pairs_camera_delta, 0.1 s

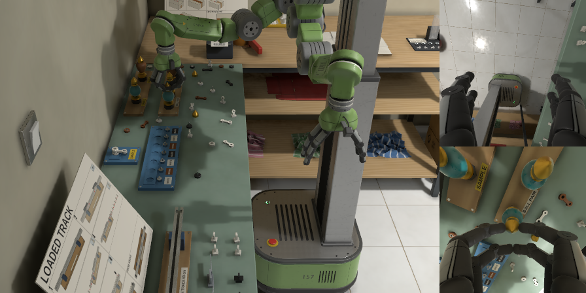R -186 -210 1968, 2 83 56, 89 -26 36, 18, tips 19 -17 131, 18 17 131, -18 7 127, -18 -7 127. L 300 24 1413, 0 83 56, -100 4 -5, 126, tips 18 74 147, 18 -74 147, -18 -74 147, -18 74 147. Base. Camera 1016, -1 -83 -56

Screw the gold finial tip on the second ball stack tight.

R: position x=-9 y=+2 z=-1 rotation rx=+0.0 ry=+25.9 rz=+17.3 grip=-15 thumb thumb_x=+0 thumb_y=+6 thumb_z=-2 index index_x=+0 index_y=-9 index_z=-3 middle middle_x=+0 middle_y=+0 middle_z=+1 ring ring_x=+0 ring_y=-1 ring_z=+1 | L: position x=+0 y=+0 z=+0 | base forward=+0 left=+0 turn_left=+0.0
